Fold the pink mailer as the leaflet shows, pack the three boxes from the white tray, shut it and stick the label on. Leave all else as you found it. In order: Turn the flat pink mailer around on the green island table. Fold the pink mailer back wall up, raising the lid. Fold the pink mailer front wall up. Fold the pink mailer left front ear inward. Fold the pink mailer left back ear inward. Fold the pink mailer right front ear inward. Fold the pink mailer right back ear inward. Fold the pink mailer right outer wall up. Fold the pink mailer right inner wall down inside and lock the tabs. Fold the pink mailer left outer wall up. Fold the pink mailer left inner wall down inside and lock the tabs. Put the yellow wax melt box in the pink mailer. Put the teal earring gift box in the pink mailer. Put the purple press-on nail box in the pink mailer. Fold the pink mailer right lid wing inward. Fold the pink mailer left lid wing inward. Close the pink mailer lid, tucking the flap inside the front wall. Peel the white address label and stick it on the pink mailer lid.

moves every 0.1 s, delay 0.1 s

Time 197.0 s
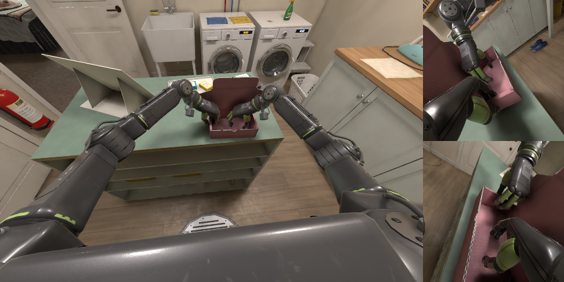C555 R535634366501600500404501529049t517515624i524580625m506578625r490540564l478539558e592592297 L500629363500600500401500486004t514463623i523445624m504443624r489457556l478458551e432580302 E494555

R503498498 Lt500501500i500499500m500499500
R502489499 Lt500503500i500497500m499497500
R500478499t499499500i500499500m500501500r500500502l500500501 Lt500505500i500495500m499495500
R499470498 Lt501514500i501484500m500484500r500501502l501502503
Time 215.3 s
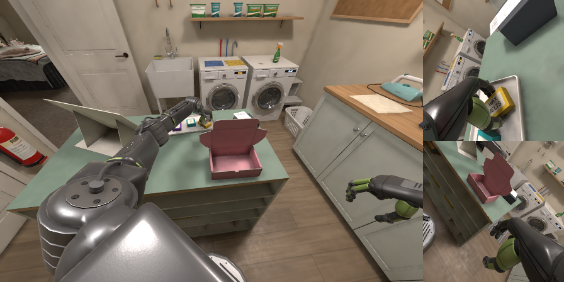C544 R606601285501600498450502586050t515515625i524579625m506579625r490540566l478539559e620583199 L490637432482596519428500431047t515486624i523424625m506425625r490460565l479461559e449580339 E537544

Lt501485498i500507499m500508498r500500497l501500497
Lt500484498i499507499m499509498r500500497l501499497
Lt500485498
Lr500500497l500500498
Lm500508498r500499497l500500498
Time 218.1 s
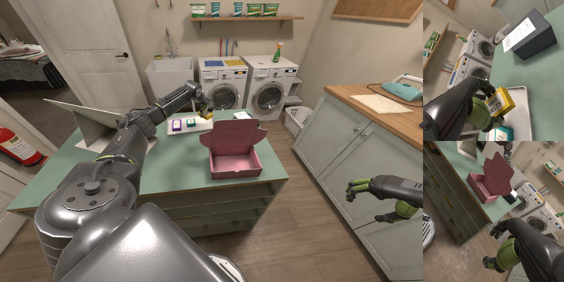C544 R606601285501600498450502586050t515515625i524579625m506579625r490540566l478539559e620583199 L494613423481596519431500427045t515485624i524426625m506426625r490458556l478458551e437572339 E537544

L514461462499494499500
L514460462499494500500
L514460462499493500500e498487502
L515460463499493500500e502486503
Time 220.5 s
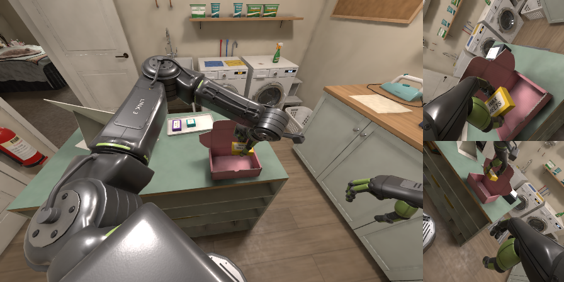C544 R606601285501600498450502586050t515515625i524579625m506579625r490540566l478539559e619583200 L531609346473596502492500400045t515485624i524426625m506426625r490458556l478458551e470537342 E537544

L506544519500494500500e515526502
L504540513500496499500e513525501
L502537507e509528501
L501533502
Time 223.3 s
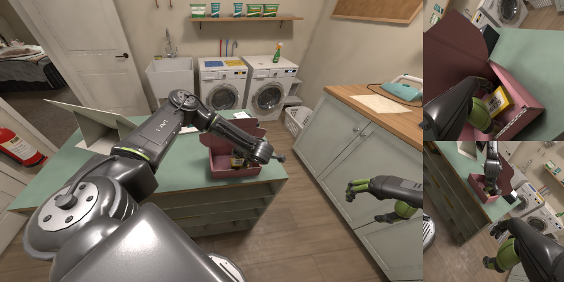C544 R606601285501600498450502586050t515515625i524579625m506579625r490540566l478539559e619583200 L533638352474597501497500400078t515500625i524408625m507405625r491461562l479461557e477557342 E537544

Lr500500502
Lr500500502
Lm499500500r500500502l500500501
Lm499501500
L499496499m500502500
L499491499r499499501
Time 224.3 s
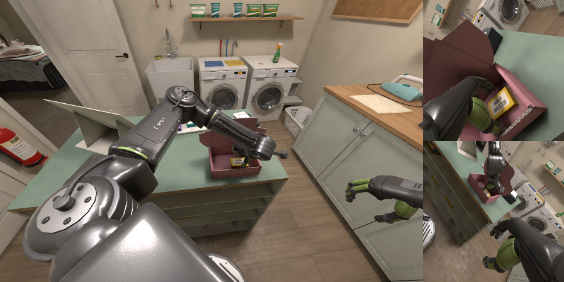C544 R606601285501600498450502586050t515515625i524579625m506579625r490540566l478539559e619583200 L533629352474597501498500400078t515500625i524408625m506407625r490460566l479461560e475550342 E537544

L489465493500500499500
L482466486500499499500
L474466480500498498500e476482501
L468466477500498498500e474481499
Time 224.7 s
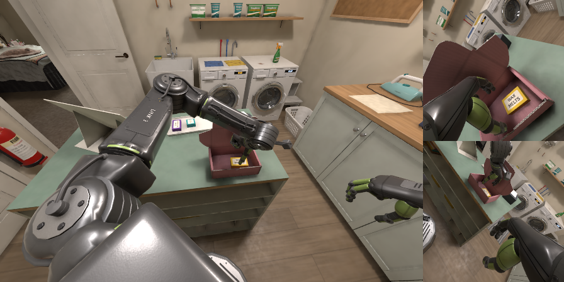C544 R606601285501600498450502586050t515515625i524579625m506579625r490540566l478539559e619583200 L526612346476597501499500400077t515500625i524408625m506407625r490460566l479461560e467543343 E537544

L466473477500498498500e472480498
L464483481500498498500e472480496
L463498489500498498500
L462515498
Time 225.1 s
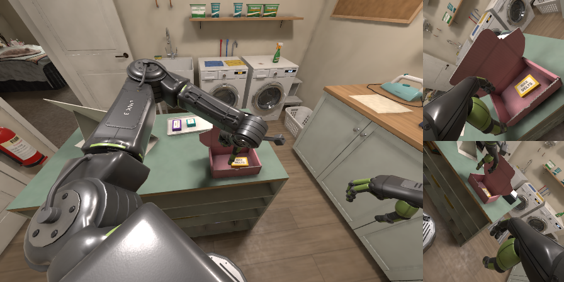C544 R606601285501600498450502586050t515515625i524579625m506579625r490540566l478539559e619583200 L513604339479598501501501400077t515500625i524408625m506408625r490460566l479461560e453536342 E537544

L461528505500498499500
L460533508
L460534509500499499500
L460534508500499498500
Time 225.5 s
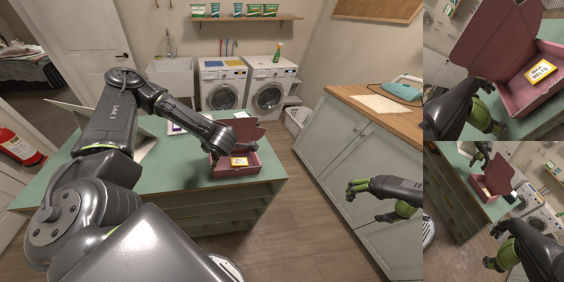C544 R606601285501600498450502586050t515515625i524579625m506579625r490540566l478539559e620583200 L497617341481598500503501400077t515500625i524408625m506408625r490460566l479461560e436545340 E537544

L461532509500498498500
L462527512e455523481
L465515519501499498500e455518477
L468500527501498498500
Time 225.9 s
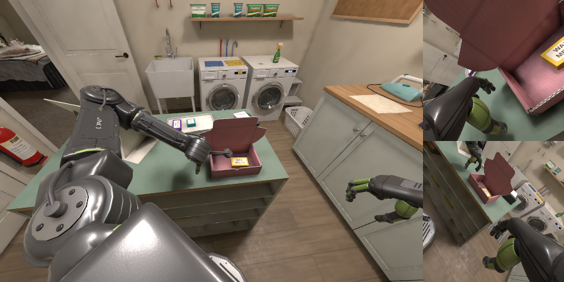C544 R607600285501600498450502586050t515515625i524579625m506579625r490540566l478539559e620583200 L480629346483599499506500400077t515500625i524408625m506408625r490460566l479461560e416554332 E537544

L472487534501498498500
L474480538501498498500
L476477540500498497500
L479478541500498497500
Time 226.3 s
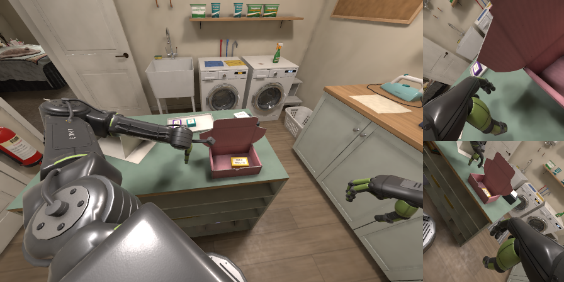C544 R607601285501600498450502586050t515515625i524579625m506579625r490540566l478539559e620583200 L469624362487599500509501400077t515500625i524408625m506408625r490460566l479461560e403555321 E537544

L484482543501498498500
L492488546501498498500
L499492549501498497500
L502495551501498497500
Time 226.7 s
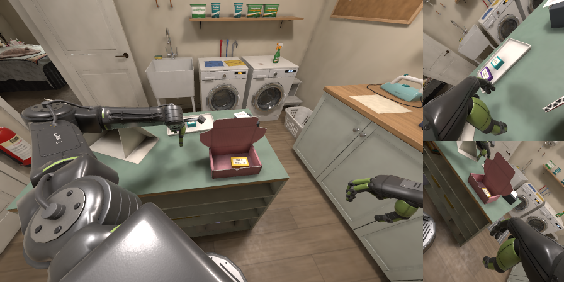C544 R607601285501600498450502586050t515515625i524579625m506579625r490540566l478539559e620583200 L463618385492600499512500401077t515500625i524408625m506408625r490460566l479461560e405554323 E537544

L504497551501498498500
L504499550501498498500e529493522
L504500551501498497500e532492522
L504501551502498497500
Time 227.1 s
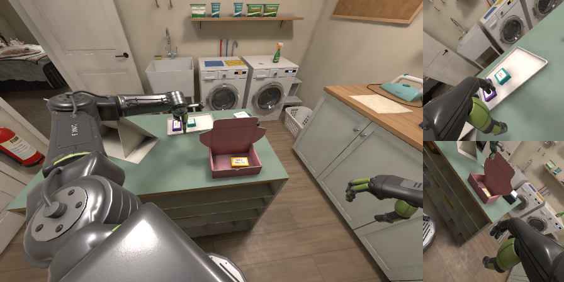C544 R607601285501600498450502586050t515515625i524579625m506579625r490540566l478539559e620583200 L465618405495600499515499401077t515500625i524408625m506408625r490460566l479461560e416551332 E537544

L505502550502498498500
L505503547501498498500
L504503539501498498500
L503502527
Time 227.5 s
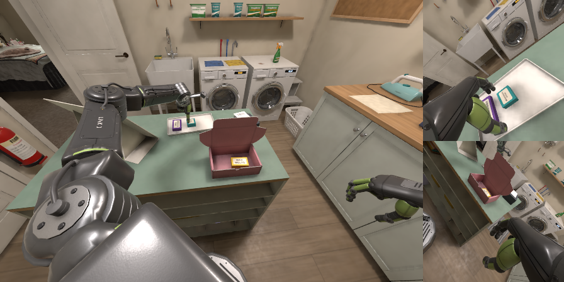C544 R607600285501600498450502586050t515515625i524579625m506579625r490540566l478539559e620583200 L467619427499600499517499402077t515500625i524408625m506408625r490460566l479461560e433552340 E537544

L502501514
L501500504
hold
hold
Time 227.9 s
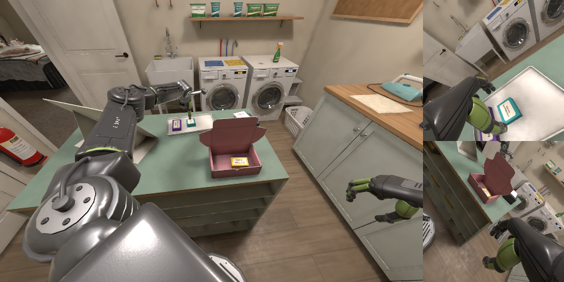C544 R606600285501600498450502586050t515515625i524579625m506579625r490540566l478539559e620583199 L467620433499600500518500402077t515500625i524408625m506408625r490460566l479461560e438554341 E537544

hold
hold
hold
L502498498
hold
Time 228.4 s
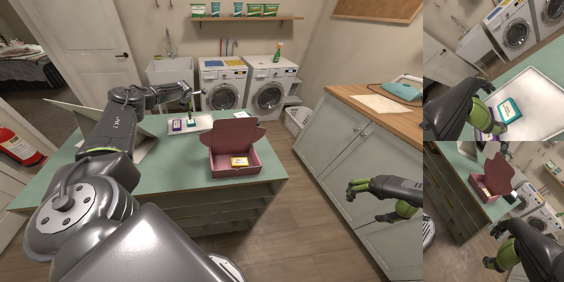C544 R606600285501600498450502586050t515515625i524579625m506579625r490540566l478539559e620583199 L468620433499600500518500402077t515500625i524408625m506408625r490460566l479461560e438554341 E537544

L501498498
hold
hold
L500504497500499499500
L500511496
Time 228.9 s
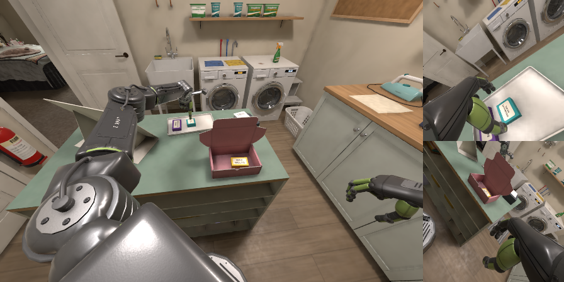C544 R606600285501600498450502586050t515515625i524579625m506579625r490540566l478539559e620583200 L468622432500600500519500402077t515500625i524408625m506408625r490460566l479461560e438554341 E537544

L500518496500499500500
L501522496501498500500
L501521497
L501517497
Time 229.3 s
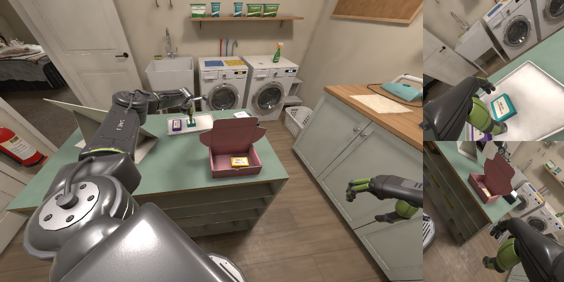C544 R606600285501600498450502586050t515515625i524579625m506579625r490540566l478539559e620583199 L468630432500600500521500402077t515500625i524408625m506408625r490460566l479461560e439558341 E537544

L500514498
L500513498e510504503
L500510499e509504502
L500506499500500500500
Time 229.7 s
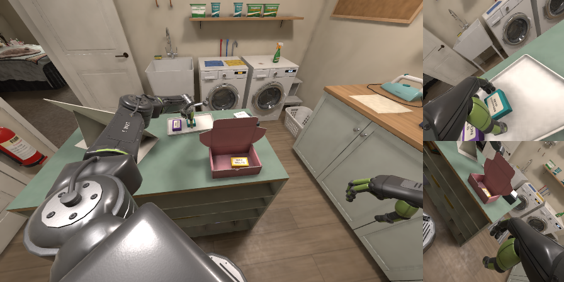C544 R606601285501600498450502586050t515515625i524579625m506579625r490540566l478539559e620583199 L468637432500600500521500402077t515500625i524408625m506408625r490460566l479461560e442561342 E537544

hold
hold
hold
hold
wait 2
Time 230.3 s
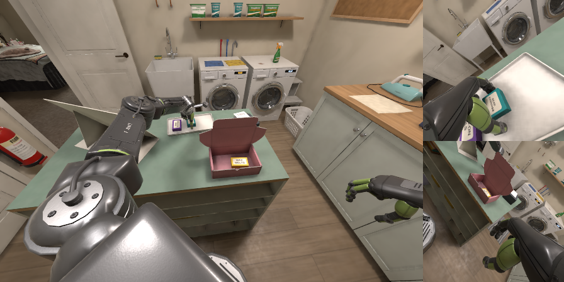C544 R606601285501600498450502586050t515515625i524579625m506579625r490540566l478539559e620583199 L468638431500600500521500402077t515500625i524408625m506408625r490460566l479461560e442561342 E537544

hold
L500497498t500489500i500512500m500512500
hold
Lt500489500i500512500m500512500
Lt500490500m500505500
Lt500491500i500505500m500505500
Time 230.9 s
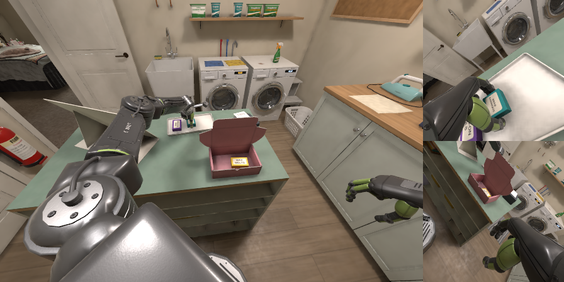C544 R606601285501600498450502586050t515515625i524579625m506579625r490540566l478539559e620583199 L468637431500600500521500402053t515488625i524420625m506420625r490460566l479461560e442561342 E537544

Lt500501500i500501500m500501500
Lt500496499i500504499m500504499r500500499l500499499
Lt501490499i499506500m500506499r500500497l501500497
Lt501486498i499506499
Lt501485498i499508499m500508499r500500497l501499497
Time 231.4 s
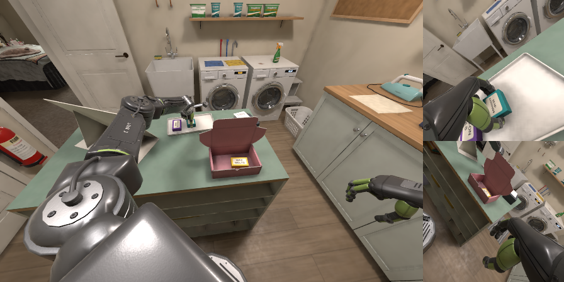C544 R606601285501600498450502586050t515515625i524579625m506579625r490540566l478539559e620583199 L468638431500600500521500402051t515487624i523422625m506422625r490460563l479461557e442561342 E537544

Lt501485498i500509499r500500497l501500497
hold
Lr500500497l500500498
hold
Li499508499r500499497l500500498
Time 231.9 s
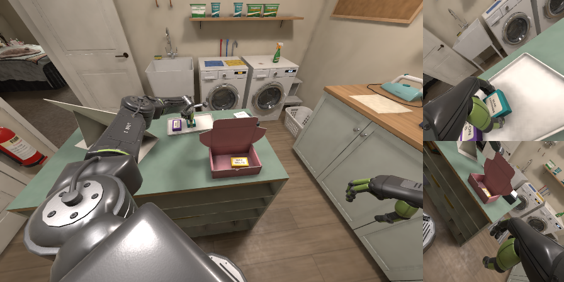C544 R606601285501600498450502586050t515515625i524579625m506579625r490540566l478539559e620583199 L468638431500600500521500402050t515487624i524423625m507422625r490460559l479460553e442561342 E537544

hold
Lr500499498l500499498
hold
L500496499
L500492499t501485498r500499499l500499499
L500486498
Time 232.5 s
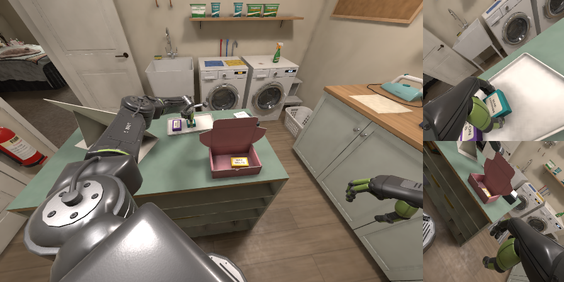C544 R606601285501600498450502586050t515515625i524579625m506579625r490540566l478539559e620583199 L468637431500600500521500402050t515487624i524423625m507422625r490459557l478459552e442561342 E537544

L500479498
L500475498m499508498r500499499l500499500
L500474498
L500477498
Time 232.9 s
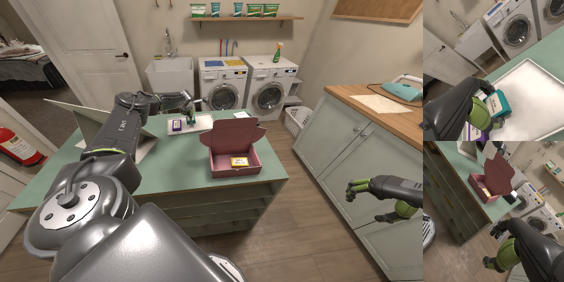C544 R606601285501600498450502586050t515515625i524579625m506579625r490540566l478539559e620583199 L468627431500600500521500402050t515487624i524423625m506423625r490457556l478458551e438556341 E537544

L500483499
L500490499
hold
L500497498
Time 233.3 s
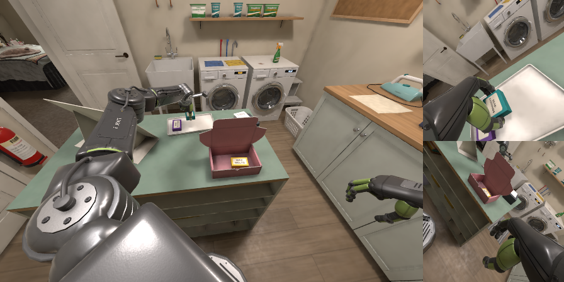C544 R606601285501600498450502586050t515515625i524579625m506579625r490540566l478539559e620583199 L468623432500600500521500402050t515487624i524423625m506423625r490457556l478458551e437555341 E537544

hold
hold
L501494492
L503489483
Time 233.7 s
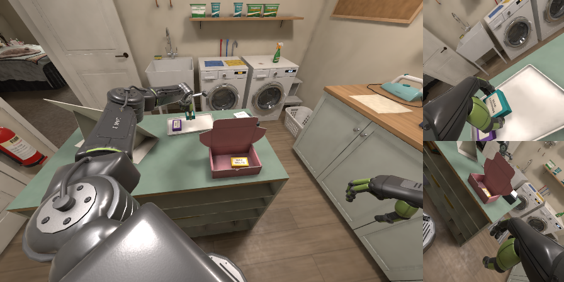C544 R606601285501600498450502586050t515515625i524579625m506579625r490540566l478539559e620583199 L468622430500600500521500402050t515487624i523423625m506423625r490457556l478458551e436554340 E537544

L505481472500501500500
L507474463500502500500e471486488
L509469456500502500500e470487486
L509468454499502500500e472491485
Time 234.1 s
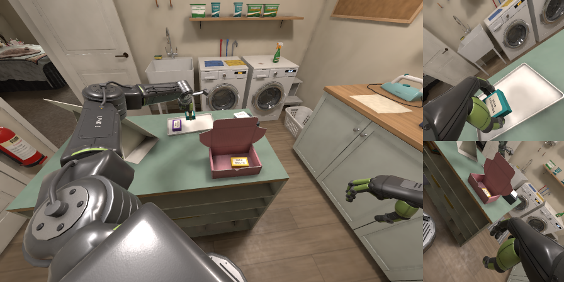C544 R606601285501600498450502586050t515515625i524579625m506579625r490540566l478539559e620583199 L471612416500600501519501402050t515487624i523423625m506423625r490457556l478458551e423549335 E537544

L509468454499503500500e475493485
L509469454
L510469453499502500500
L510469454499502500500
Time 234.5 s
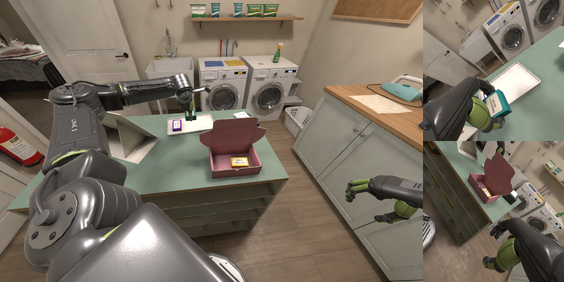C544 R607601285501600498450502586050t515515625i524579625m506579625r490540566l478539559e620583200 L475599397500600501516501401050t515487624i523423625m506423625r490457556l478458551e413547329 E537544

L509468454499502500500
L509469453499503500500
L512470453
L515471454499502501500t500485498
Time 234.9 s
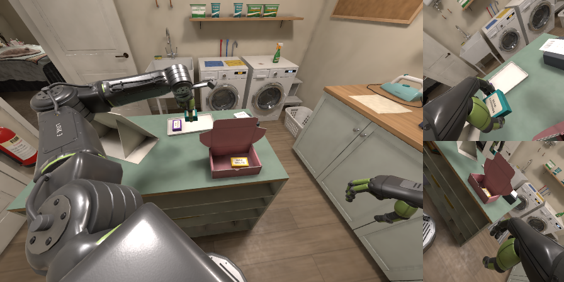C544 R607601285501600498450502586050t515515625i524579625m506579625r490540566l478539559e620583200 L479586377500600501513501401050t515487624i523423625m506423625r490457556l478458551e409547326 E537544

L520473454499503501500
L523476454499503500500e514483507
L525478454499502500500e517479509
L526480455499502500500e522476510
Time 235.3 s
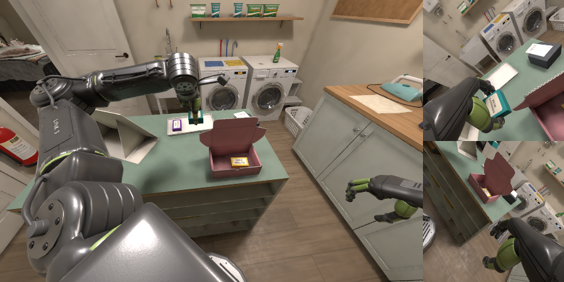C544 R607601285501600498450502586050t515515625i524579625m506579625r490540566l478539559e620583200 L489575356500600501509501400050t515487624i523423625m506423625r490457556l478458551e414540328 E537544

L528489459498503500500
L530499464
L533514472499502501500
L536527478499503500500
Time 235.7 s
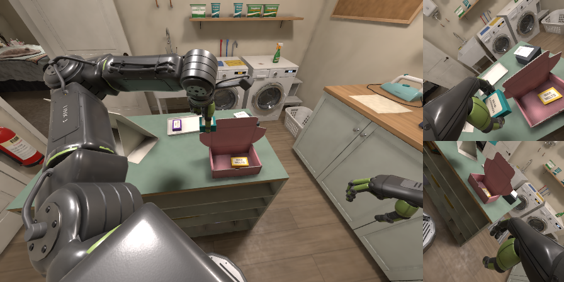C544 R607600285501600498450502586050t515515625i524579625m506579625r490540566l478539559e620583200 L500575343499600501506501400050t515487624i523423625m506423625r490457556l478458551e427532334 E537544

L536534482499503500500
L532536486500502500500e543500513
L524538494500502499500e532507510
L514541503500502499500e519516508
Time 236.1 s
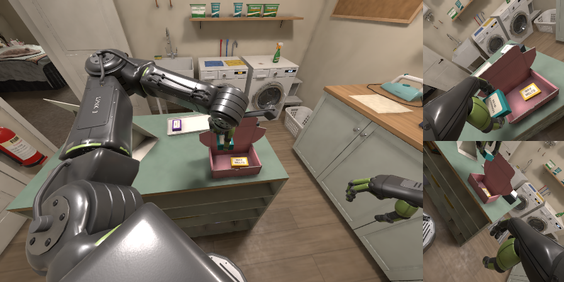C544 R606601285501600498450502586050t515515625i524579625m506579625r490540566l478539559e619583200 L514592337499600500502500400050t515487624i523423625m506423625r490457556l478458551e444532340 E537544

L503544514500502500500e502522507
L495545522500503500500e492524504
L491544523e490524502
L492543521500502499500e492522501
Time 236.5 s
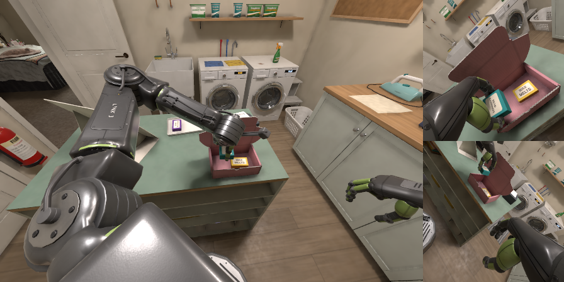C544 R606601285501600498450502586050t515515625i524579625m506579625r490540566l478539559e620583200 L514614346499600500499500400050t515487624i523423625m506423625r490457556l478458551e443542342 E537544

L494540515
L496536508
L498532502501500500500
L499529500
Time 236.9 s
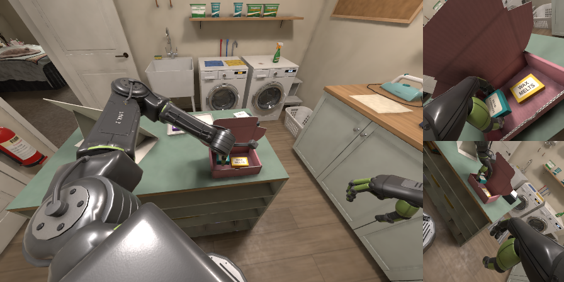C544 R606600285501600498450502586050t515515625i524579625m506579625r490540566l478539559e620583200 L513630349499600500498500400050t515487624i523423625m506423625r490457556l478458551e443550343 E537544

L500523499e509511502
L499517499e506507502
L499510500e504504501
L499505500
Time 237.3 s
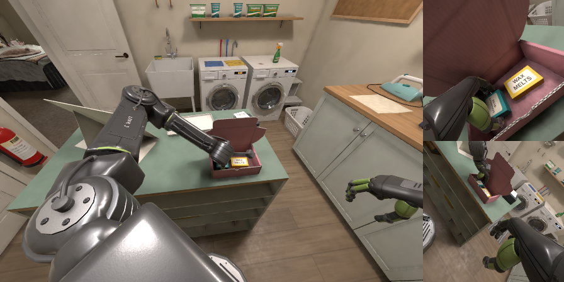C544 R606601285501600498450502586050t515515625i524579625m506579625r490540566l478539559e619583200 L512637350499600500498500400050t515487624i523423625m506423625r490457556l478458551e446554343 E537544

L499502499
hold
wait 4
L498500500
hold
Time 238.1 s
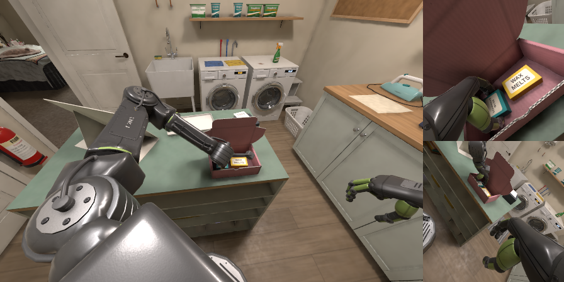C544 R606601285501600498450502586050t515515625i524579625m506579625r490540566l478539559e620583200 L512637350499600500498500400050t515487624i523423625m506423625r490457556l478458551e446555343 E537544

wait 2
Lt500492499i500504499m500504499
Lt500499500i500500501m500501500
Lt500502500i500498500m500498500
Lt500504500i500496500m500496500
Lt500509500i500488499m500488500r500501502l500501502
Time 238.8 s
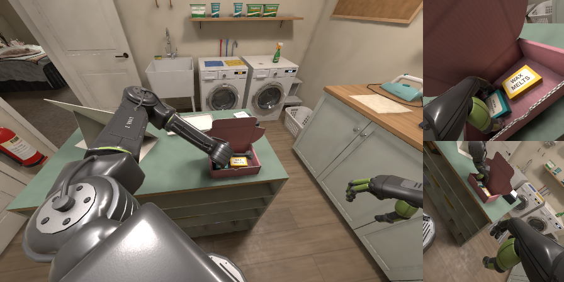C544 R606601285501600498450502586050t515515625i524579625m506579625r490540566l478539559e620583200 L512638350499600500498500400055t515490624i524421625m506421625r490457556l478458551e446555343 E537544

Lt500513500i500486500m500486500r500503503l501502506
Lt500508500r500502506l501502505
Lt500503500m500495500r500501504l501502507
Lt500499500i500499500r500500503l501502506
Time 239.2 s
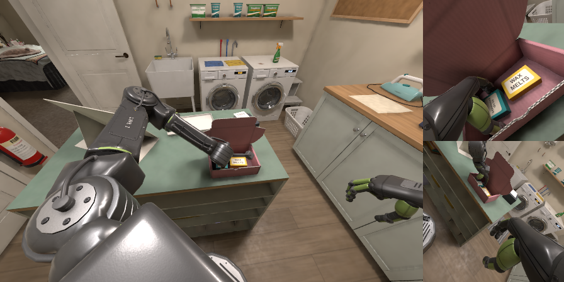C544 R606601285501600498450502586050t515515625i524579625m506579625r490540566l478539559e620583200 L512638350499600500498500400078t515500624i524407626m506407625r490460561l479460557e446555343 E537544

Lr500500502l500501506
Lr500500502l500500505
Lr500500502
Lr500500502
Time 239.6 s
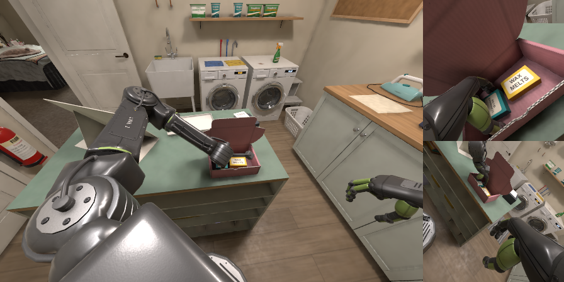C544 R606601285501600498450502586050t515515625i524579625m506579625r490540566l478539559e620583200 L512638350499600500498500400078t515500624i524407626m506407625r490460564l479461564e446555343 E537544

Lr500500502l501500502
L499496499l501500501
L499491499
L500483499l500500498
L500474500
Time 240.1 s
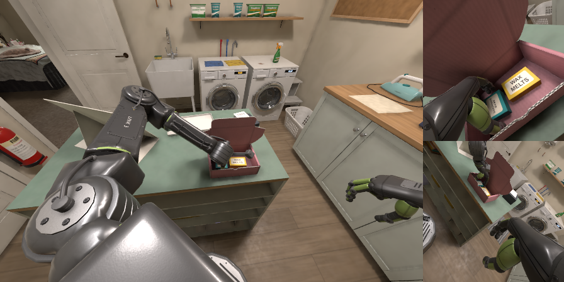C544 R606601285501600498450502586050t515515625i524579625m506579625r490540566l478539559e620583200 L512634350500600500498500400078t515500624i524407626m506407625r490460566l479461564e444553343 E537544

L500467499l500501497
L500464497l500500498e494481498
L501463492500500501500l500500498e500480498
L503460485500499502500e505480499
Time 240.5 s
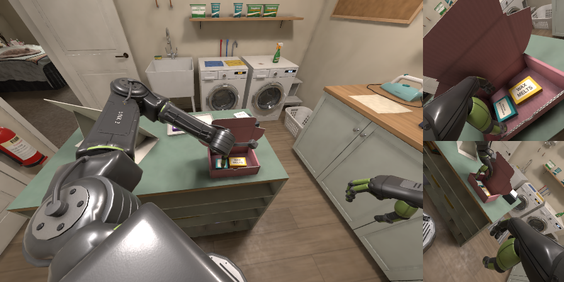C544 R607601285501600498450502586050t515515625i524579625m506579625r490540566l478539559e620583200 L513620348499600500498500400078t515500624i524407626m506407625r490460566l479462561e442546342 E537544

L503459478500498503500e511479499
L503457474499498504500l500499499
L499457476499498504500
L491457482500498504500
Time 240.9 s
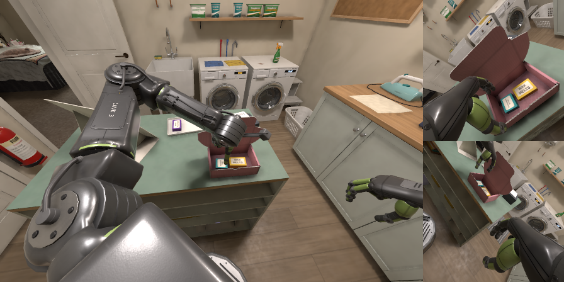C544 R606601285501600498450502586050t515515625i524579625m506579625r490540566l478539559e619583200 L513601339494600500501500400078t515500624i524407626m506407625r490460566l479461560e446536341 E537544

L481460492499498504500
L471462501499498505500
L466468509499498505500e466493489
L465477516500498504500e464499488
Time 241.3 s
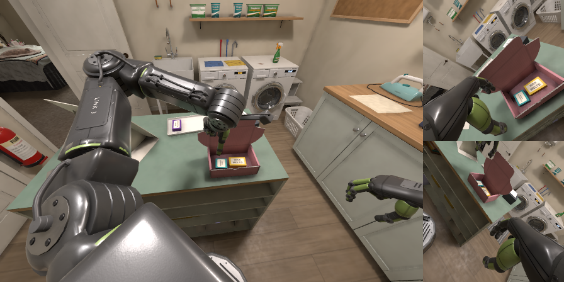C544 R606601285501600498450502586050t515515625i524579625m506579625r490540566l478539559e620583200 L500584340487599499504499400078t515500624i524407626m506407625r490460566l479461560e436531337 E537544

L466489523500498503500e464508488
L468503530500498503500
L469512535500498503500
L469516537500498504500
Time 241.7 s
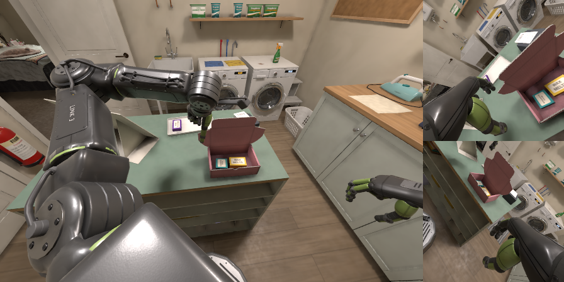C544 R607601285501600498450502586050t515515625i524579625m506579625r490540566l478539559e620583200 L488585351483599498507499400078t515500624i524407626m506407625r490460566l479461560e421537332 E537544

L469517538
L470518538500499503500
L472518539501498503500
L475519541501498503500
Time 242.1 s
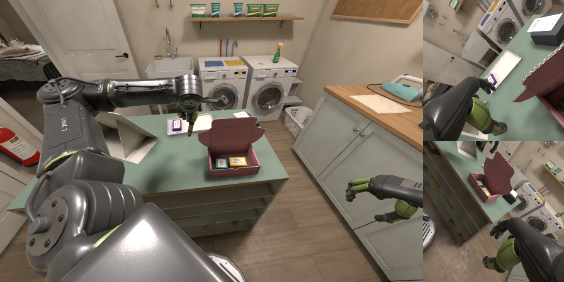C544 R607601285501600498450502586050t515515625i524579625m506579625r490540566l478539559e620583200 L475593368479598497509499400078t515500624i524407626m506407625r490460566l479461560e412545328 E537544

L477519542501499503500e497503498
L478519542501499503500
L478518543501498503500
L479518543501498503500
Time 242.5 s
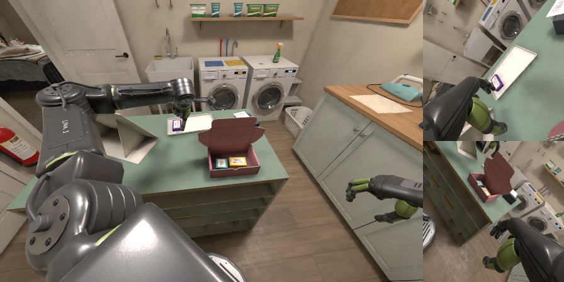C544 R607601285501600498450502586050t515515625i524579625m506579625r490540566l478539559e620583200 L465602387474597496512499401078t515500624i524407626m506407625r490460566l479461560e412547328 E537544

L479518542501499503500
L479518542501499502500
L480518543501498502500
L480518543501498503500e523501514
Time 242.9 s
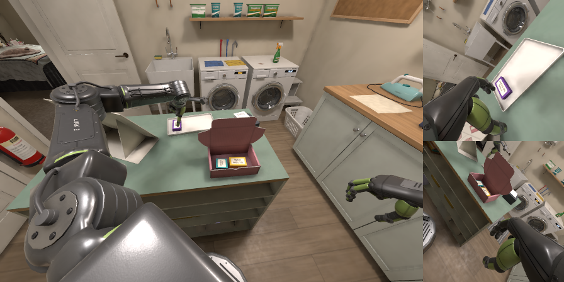C544 R607601285501600498450502586050t515515625i524579625m506579625r490540566l478539559e620583200 L455610406470595495514499401078t515500624i524407626m506407625r490460566l479461560e417548332 E537544

L481518542501499503500e527501515
L482517540501499502500
L485513533501499502500
L491508523
